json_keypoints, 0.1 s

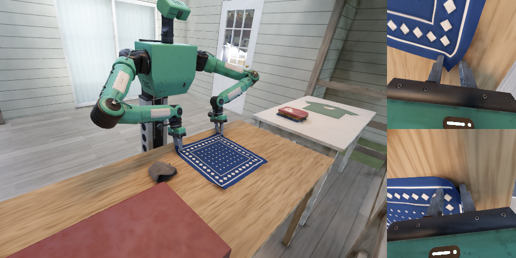R 366 -126 822, 27 0 -96, -96 1 -27, 30. L 365 217 823, 27 0 -96, -96 0 -27, 30. Base. Camera 1084 -690 1391, -66 61 -44, 65 75 7
{"right": {"points": [333.6, -125.1, 938.0, 390.1, -125.7, 829.2, 341.7, -125.5, 815.7]}, "left": {"points": [332.9, 216.6, 938.7, 340.9, 216.9, 816.4, 388.9, 216.9, 829.7]}, "base": [0.0, 0.0, 0.000]}

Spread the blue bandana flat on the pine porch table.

{"right": {"points": [337.5, -124.8, 942.7, 382.6, -125.5, 828.7, 333.1, -125.2, 820.2]}, "left": {"points": [336.4, 216.6, 943.3, 332.0, 216.8, 820.8, 381.1, 216.9, 829.2]}}
